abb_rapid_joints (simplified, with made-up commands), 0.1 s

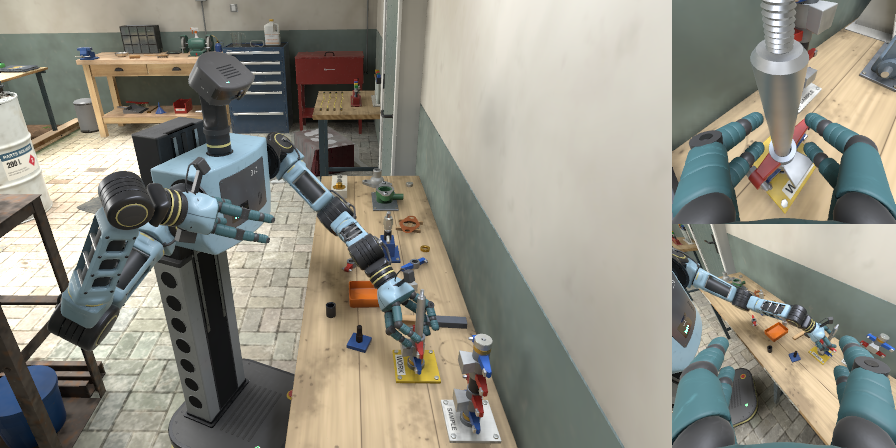R joints 2 67 54 118 -45 96 -119, 322 -298 409, 33 82 -47, 94 -33 8, 112, tips 19 -66 131, 19 66 131, -19 66 131, -19 -66 131. L joints 51 -4 -56 71 11 -58 125, 636 -127 107, 73 -36 -59, -44 -90 0, 42, tips 19 29 131, 19 -29 131, -19 -30 131, -19 31 131. Torso joints 652. Base. Camera 796 -925 800, -36 81 -46, 91 41 -1
T_ROB_R: MoveAbsJ [1.6,67.0,53.9,118.4,-45.2,96.5,-119.0], v10, fine, tool0;
T_ROB_R: g_MoveTo 111.7;
T_ROB_R: Set_thumb [18.6,-65.8,131.2];
T_ROB_R: Set_index [18.6,65.7,131.2];
T_ROB_R: Set_middle [-18.6,65.7,131.2];
T_ROB_R: Set_ring [-18.6,-65.7,131.2];
T_ROB_L: MoveAbsJ [51.5,-4.3,-56.0,70.9,11.2,-57.6,125.1], v10, fine, tool0;
T_ROB_L: g_MoveTo 42.1;
T_ROB_L: Set_thumb [18.6,29.1,130.7];
T_ROB_L: Set_index [18.6,-29.2,131.1];
T_ROB_L: Set_middle [-18.6,-30.2,131.0];
T_ROB_L: Set_ring [-18.6,30.5,130.8];
Set_torso [652.1];
Set_base [0.0,0.0,0.0];

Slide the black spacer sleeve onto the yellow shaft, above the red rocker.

T_ROB_R: MoveAbsJ [1.6,67.0,54.0,118.4,-45.1,96.4,-118.9], v10, fine, tool0;
T_ROB_L: MoveAbsJ [50.2,-1.7,-55.5,78.8,11.3,-62.6,125.5], v400, fine, tool0;
T_ROB_L: g_MoveTo 43.1;
T_ROB_L: Set_thumb [18.6,29.4,130.8];
T_ROB_L: Set_index [18.6,-29.5,131.2];
T_ROB_L: Set_middle [-18.6,-31.1,131.0];
T_ROB_L: Set_ring [-18.6,30.4,130.9];
